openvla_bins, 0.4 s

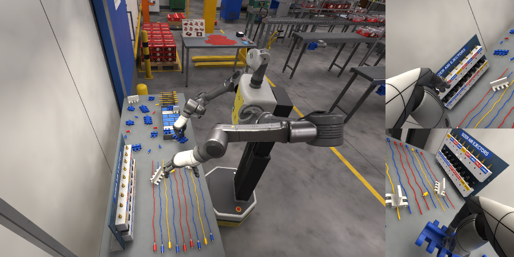R -89 51 1327, -7 74 67, -69 45 -56, 0, tips 17 41 134, 17 59 135, 7 48 69, -11 46 61. L -41 180 780, -5 73 68, 100 9 -2, 104, tips 9 10 133, 25 -112 135, 6 -113 135, -11 -113 131. Base. Camera 1066, 5 -73 -68

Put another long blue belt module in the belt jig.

121 108 150 131 87 92 0 128 127 129 128 128 128 128 128 128 128 128 128 128 128 128 128 128 128 255 128 128 128 128 128 128 128 128 128 128 128 128 128 128 128
